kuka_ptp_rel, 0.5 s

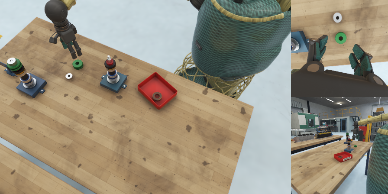R joints 126 30 53 84 123 79 24, 843 -173 136, 0 0 -100, 29 -96 0, 74. Torso joints 399. Camera 805 639 966, -20 -44 -87, -92 40 1

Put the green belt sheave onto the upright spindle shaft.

PTP_REL {A1 -3.83, A2 0.40, A3 -1.71, A4 1.55, A5 -2.55, A6 -4.82, A7 0.75}
